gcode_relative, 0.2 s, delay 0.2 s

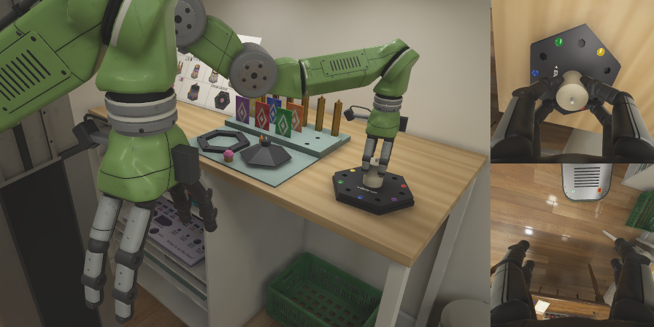R 362 -141 225, 0 0 -100, 0 100 0, 126, tips 18 -74 147, 18 74 147, -18 74 147, -18 -74 147. L 501 483 71, 0 0 -100, -3 100 0, 22, tips 20 19 145, 18 -20 145, -18 -20 145, -18 20 145. Base. Camera 586 -384 501, -40 79 -46, 89 45 1

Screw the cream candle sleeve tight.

T2 G91 G1 X-0.2 Y0.9 Z-0.4 A-0.2 B0.0 C-24.8 S7.6
